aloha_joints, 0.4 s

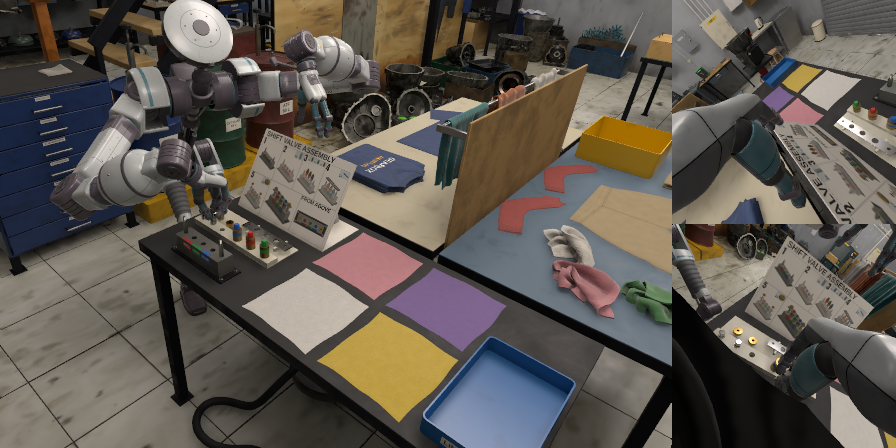R joints 97 42 -40 97 104 -101 -54, 699 -186 150, 0 1 -100, -28 96 1, 3, tips 21 43 153, 30 65 154, 5 68 155. L joints 138 57 -68 125 79 -98 64, 637 193 344, 0 0 -100, -100 0 0, 119, tips 22 14 152, 30 -130 154, 6 -130 154. Torso joints 287. Base. Camera 1962 -606 941, -69 48 -53, 54 84 5
[2.406, 0.990, -1.184, 2.174, 1.385, -1.716, 1.124, 1.00, 0.022, 0.014, 0.152, 0.030, -0.130, 0.154, 0.006, -0.130, 0.154, 1.689, 0.735, -0.692, 1.698, 1.819, -1.764, -0.937, 0.03, 0.021, 0.043, 0.153, 0.030, 0.065, 0.154, 0.005, 0.068, 0.155, 0.287, 0.000, 0.000, 0.000]

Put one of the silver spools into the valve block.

[2.405, 0.991, -1.183, 2.174, 1.386, -1.715, 1.124, 1.00, 0.022, 0.014, 0.152, 0.030, -0.130, 0.154, 0.006, -0.130, 0.154, 1.733, 0.700, -0.706, 1.515, 1.775, -1.812, -1.073, 0.00, 0.021, 0.053, 0.150, 0.030, 0.060, 0.152, 0.006, 0.062, 0.152, 0.287, 0.000, 0.000, 0.000]
